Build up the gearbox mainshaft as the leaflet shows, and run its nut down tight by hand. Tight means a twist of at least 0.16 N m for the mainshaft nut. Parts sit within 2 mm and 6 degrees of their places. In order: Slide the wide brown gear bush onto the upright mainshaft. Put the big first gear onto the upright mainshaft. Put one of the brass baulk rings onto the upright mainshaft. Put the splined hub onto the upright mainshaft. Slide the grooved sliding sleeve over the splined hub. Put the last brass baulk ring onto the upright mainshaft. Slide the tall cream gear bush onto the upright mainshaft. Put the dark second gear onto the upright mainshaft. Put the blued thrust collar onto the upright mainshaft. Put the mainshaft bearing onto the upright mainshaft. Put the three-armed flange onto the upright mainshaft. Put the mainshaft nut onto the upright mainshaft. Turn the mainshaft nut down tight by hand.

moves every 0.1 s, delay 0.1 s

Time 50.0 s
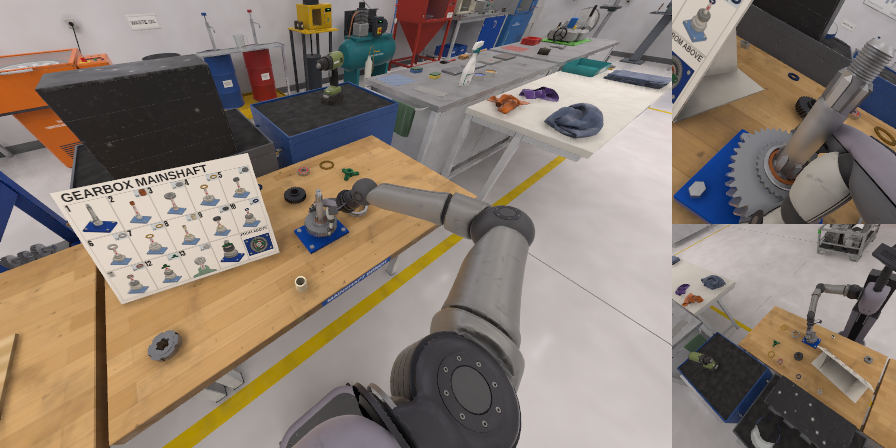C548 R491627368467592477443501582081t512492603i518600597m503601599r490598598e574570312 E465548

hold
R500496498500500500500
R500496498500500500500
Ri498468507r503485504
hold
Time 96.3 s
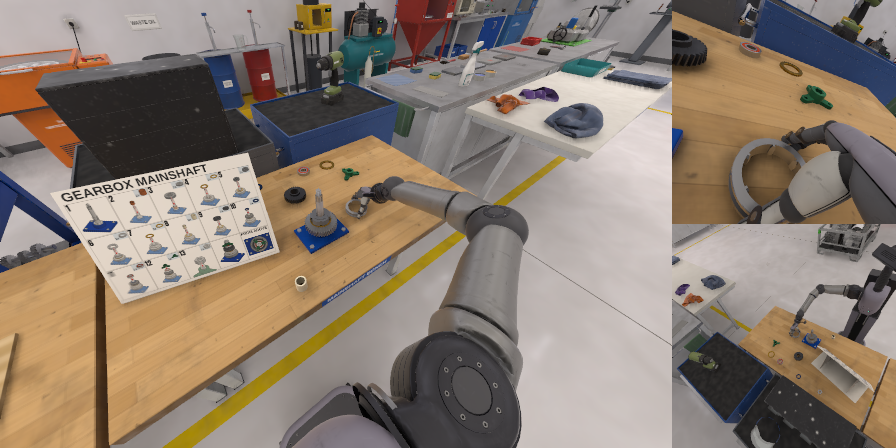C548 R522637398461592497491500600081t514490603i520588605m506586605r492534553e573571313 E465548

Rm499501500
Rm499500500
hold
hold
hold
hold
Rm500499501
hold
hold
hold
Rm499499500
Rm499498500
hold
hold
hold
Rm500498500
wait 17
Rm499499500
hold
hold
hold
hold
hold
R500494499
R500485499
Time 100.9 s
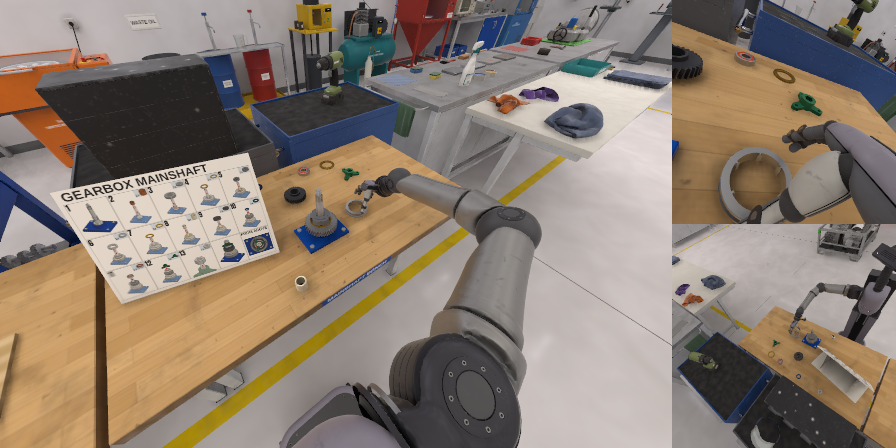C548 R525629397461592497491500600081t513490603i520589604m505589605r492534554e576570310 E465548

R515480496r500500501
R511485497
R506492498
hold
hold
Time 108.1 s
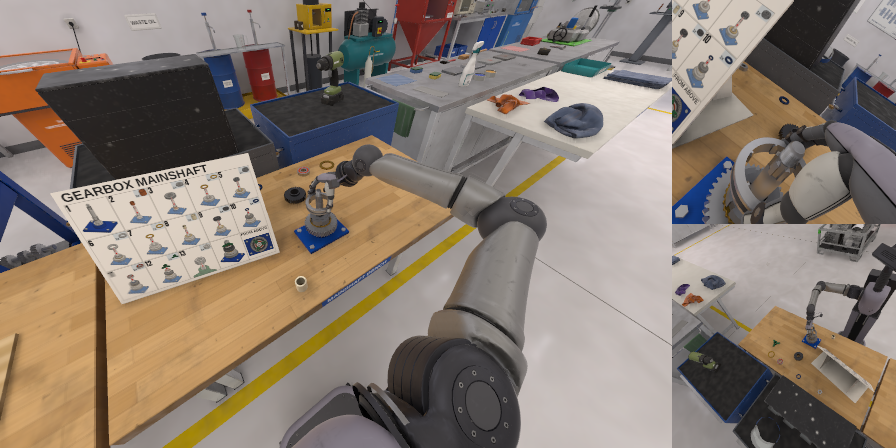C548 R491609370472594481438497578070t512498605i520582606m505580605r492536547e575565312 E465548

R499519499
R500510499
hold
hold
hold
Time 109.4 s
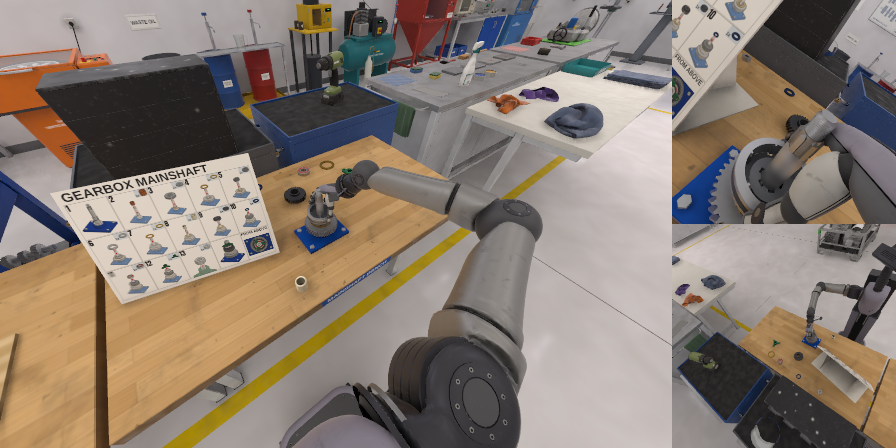C548 R491616370472594481438497578070t512498605i520582606m505580605r492536547e574566312 E465548

R500504499
R500505499
R499505499
R499505499
R499505498
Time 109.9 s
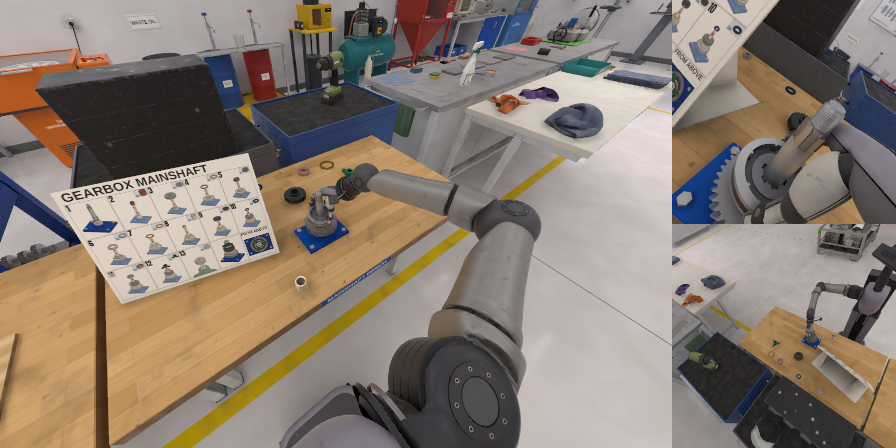C548 R491618370472594481438497578070t512498605i520582606m505580605r492536547e574567312 E465548

R500504498
R500503498
hold
R499500499
hold
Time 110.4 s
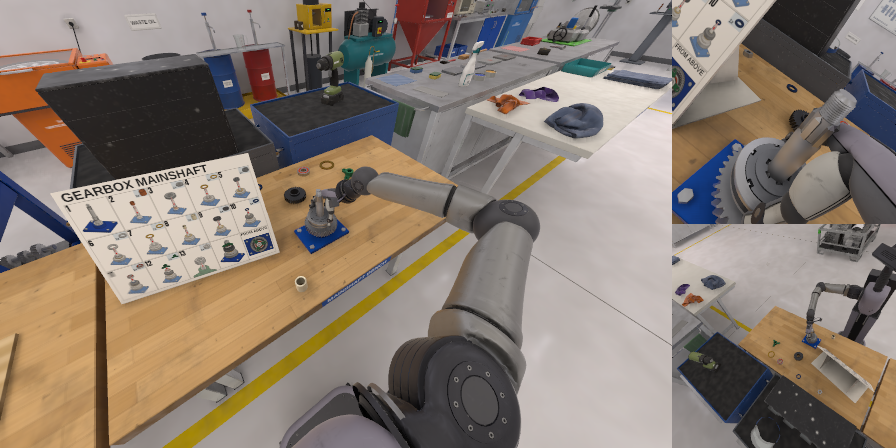C548 R491620370472594481438497578071t512498605i520582605m505580605r492536547e574567312 E465548

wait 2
Rt501522501i499487501m500489500
Rt499500500i500500501m500499500
Rt500499500i500501500m500502500
Rt500498500i500502500m500503500
Rt500498500i500503500m500504500
Rt501496499i500505499m500509500r500499502
R499500499t501495499r500499504
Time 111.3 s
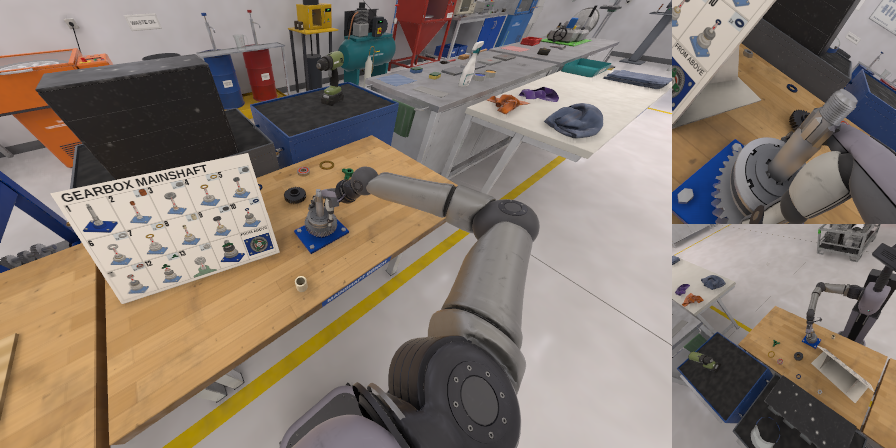C548 R491620370472594481438497578079t511493604i520587605m505584605r492536547e574567312 E465548

Rt501496499m500505500r500499505
Rm500501500r500499505
Rr500499504
Rr500499504
hold
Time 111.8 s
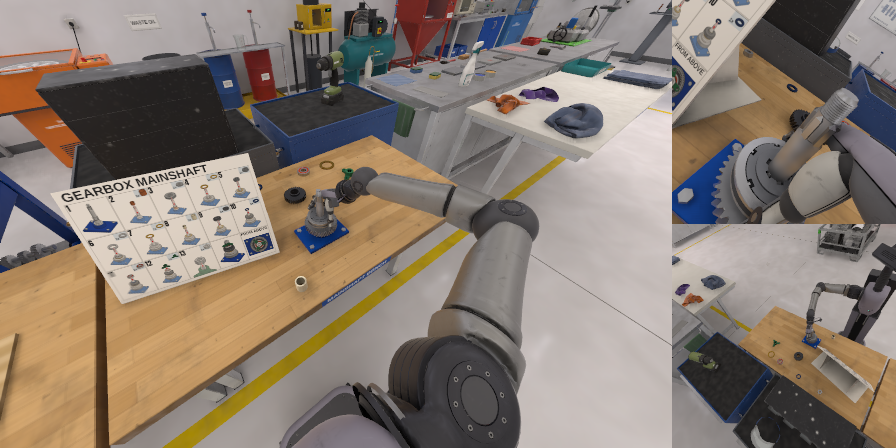C548 R491620370472594481438497578081t512489603i520589604m505590605r492534553e574567312 E465548

hold
hold
R503490501
R507480504
R511472508
R514470510
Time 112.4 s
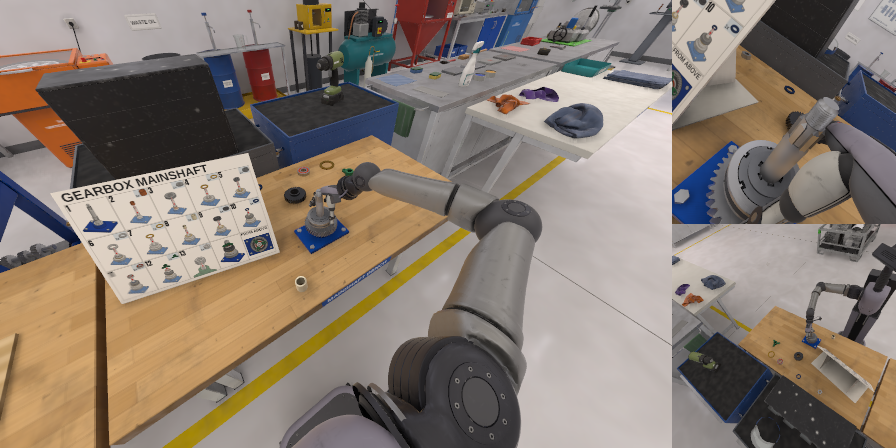C548 R493615372472594481438497578081t512489603i520589604m505590605r492534556e575566312 E465548

R516470512
R517472513500502500500
R516479516500507501500
R514487520500513501500
R511497523499518501500e498502502
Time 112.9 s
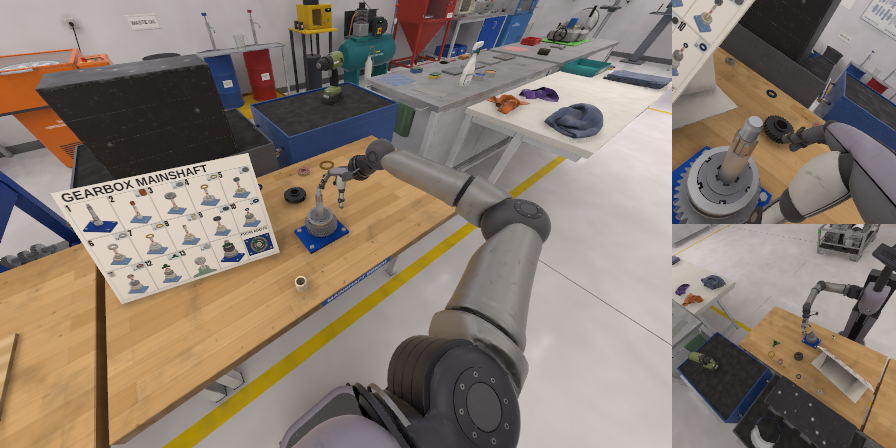C548 R500604379470594483444497583081t512489603i520589604m505590605r492534556e576565311 E465548

R508504524499521501500
R506509525499523501500
R504511525499524501500
R504513525499523501500
R503514525499523501500
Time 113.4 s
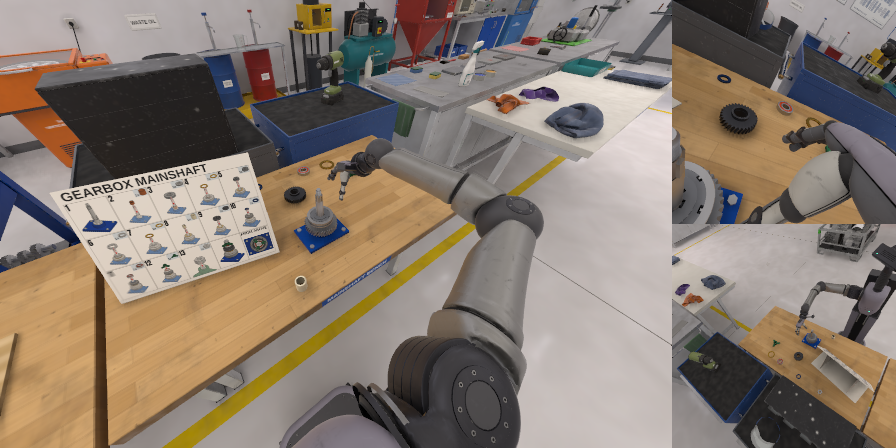C548 R503607389464593492472498596081t513489603i520589604m505590605r492534556e574565312 E465548

R503516524499523501500
R502517523500523502500
R502519521500523502500
R501520519500522501500
R499520515499515501500
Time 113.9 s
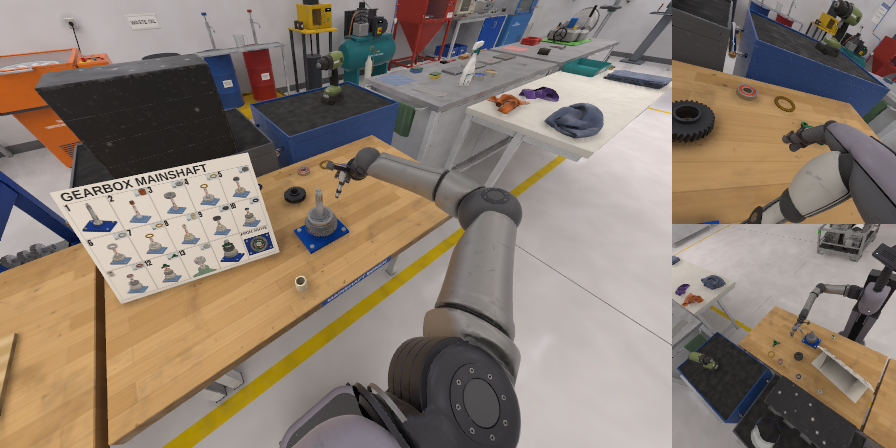C548 R504615400461592504507499600081t513489603i520589604m505590605r492534556e567564316 E465548

R498519510
R498512504500502500500
hold
R499500499
hold
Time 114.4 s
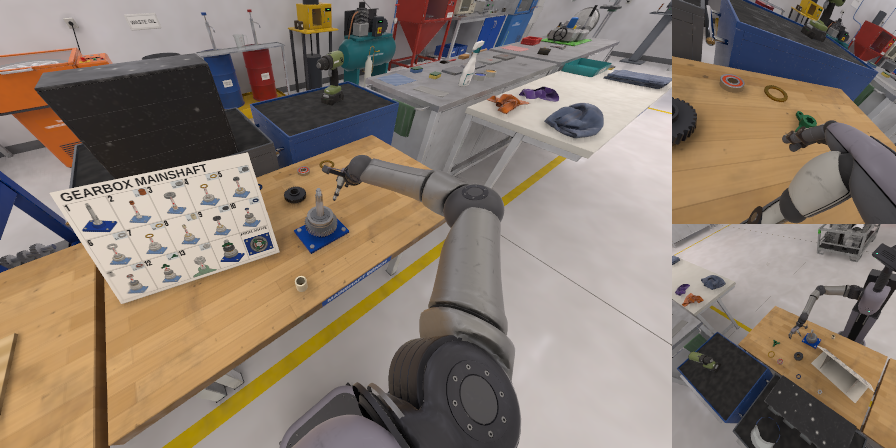C548 R504621404461592507517500599081t513489603i520589604m505590605r492534556e562565319 E465548

hold
hold
B500495503
B500487507
B500478512
B501469516
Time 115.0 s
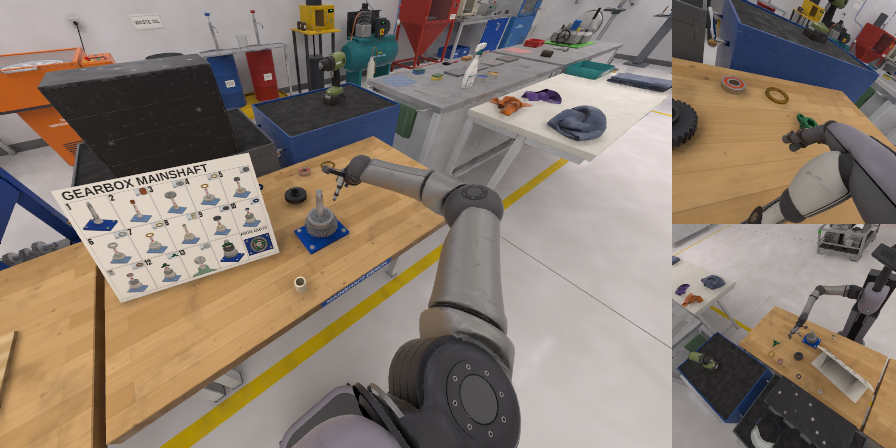C548 R504621405462592507517500599081t513489603i520589604m505590605r492534556e563565320 E465548

B501461521
B501454525
B501447528
B502441531
B503437534
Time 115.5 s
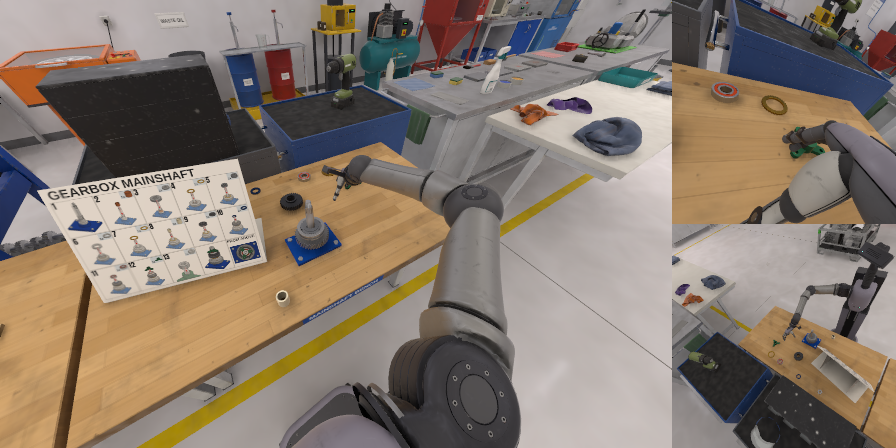C548 R504621404462592507517500599081t513489603i520589604m505590605r492534556e561565317 E465548

R500500500 B503434536
B502432537
B502431538
B503431537
B503432536
